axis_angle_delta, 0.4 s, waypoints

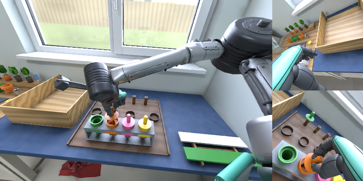R 453 -94 161, 3 0 -100, 87 -49 3, 8, tips 15 35 124, 24 57 126, 7 58 125, -10 42 56, -22 42 51. L 506 316 260, 0 0 -100, -100 0 0, 96, tips 15 12 123, 21 -106 124, 4 -106 125, -13 -107 122, -28 -104 102. Base. Head -25 24. Camera 148 -39 452, 76 -39 -52, -42 -90 6

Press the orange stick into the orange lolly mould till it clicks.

right position: 0.0 0.0 -3.7; rotation: 0.64 -0.76 -0.12 0.1; gripper: 0.0; thumb: 0.2 1.8 -0.7; index: -0.2 -1.0 -0.4; middle: -0.1 -0.8 -0.4; ring: 0.0 0.0 0.1; little: 0.0 0.0 0.0
left position: 0.0 0.0 0.0
base: 0.0 0.0 0.0
head: 0.1 0.1
